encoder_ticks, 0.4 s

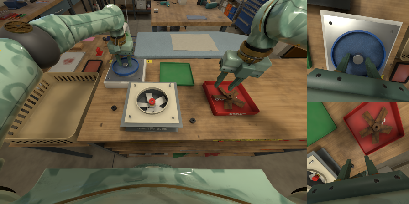R joints 102 61 -81 120 139 -123 -61, 426 -270 155, 0 0 -100, -29 -96 0, 40. L joints 104 11 -107 43 135 -99 53, 655 160 79, 0 0 -100, 11 99 0, 46. Torso joints 284. Base. Camera 158 0 446, 55 0 -84, 0 -100 0
3209,2738,1125,3409,3632,649,1356,40,3232,2178,829,2532,3586,926,2653,46,284,0,0,2048

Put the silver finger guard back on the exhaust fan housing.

3209,2739,1125,3409,3632,649,1356,40,3231,2173,827,2527,3586,921,2654,19,284,0,0,2048
